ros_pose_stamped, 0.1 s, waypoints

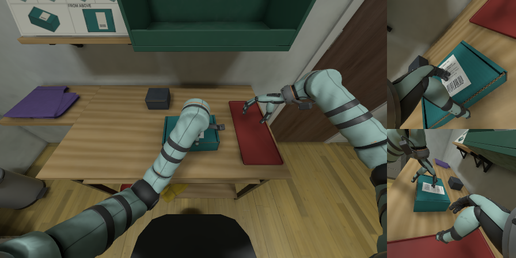R 511 -238 937, -22 28 -94, 61 79 9, 58, tips 13 4 105, 18 75 106, 3 75 106. L 465 -9 872, -16 -2 -99, -98 -13 16, 81, tips 13 6 104, 18 -94 102, 4 -88 103. Base. Head 0 43. Camera 164 -2 1313, 60 0 -80, 0 -100 0
right_pose: {position: {x: 0.5107, y: -0.2375, z: 0.9370}, orientation: {x: -0.312, y: -0.933, z: -0.098, w: 0.149}}
right_gripper: {position: 0.0584}
right_thumb: {thumb_x: 0.0127, thumb_y: 0.0039, thumb_z: 0.1045}
right_index: {index_x: 0.0179, index_y: 0.0746, index_z: 0.1055}
right_middle: {middle_x: 0.0031, middle_y: 0.0753, middle_z: 0.1056}
left_pose: {position: {x: 0.4651, y: -0.0086, z: 0.8719}, orientation: {x: 0.751, y: -0.655, z: -0.056, w: 0.059}}
left_gripper: {position: 0.0806}
left_thumb: {thumb_x: 0.0126, thumb_y: 0.0060, thumb_z: 0.1041}
left_index: {index_x: 0.0179, index_y: -0.0939, index_z: 0.1023}
left_middle: {middle_x: 0.0036, middle_y: -0.0875, middle_z: 0.1035}
base: {forward: 0.0000, left: 0.0000, turn_left: 0.000}
head: {pan: 0.001, tilt: 0.747}

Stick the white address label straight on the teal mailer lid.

right_pose: {position: {x: 0.5121, y: -0.2376, z: 0.9364}, orientation: {x: -0.314, y: -0.933, z: -0.096, w: 0.148}}
right_gripper: {position: 0.0581}
right_thumb: {thumb_x: 0.0128, thumb_y: 0.0037, thumb_z: 0.1045}
right_index: {index_x: 0.0178, index_y: 0.0740, index_z: 0.1055}
left_pose: {position: {x: 0.4595, y: -0.0084, z: 0.8677}, orientation: {x: 0.752, y: -0.654, z: -0.058, w: 0.062}}
left_thumb: {thumb_x: 0.0127, thumb_y: 0.0065, thumb_z: 0.1041}
left_index: {index_x: 0.0178, index_y: -0.0846, index_z: 0.1052}
left_middle: {middle_x: 0.0026, middle_y: -0.0968, middle_z: 0.1042}
head: {pan: -0.011, tilt: 0.738}
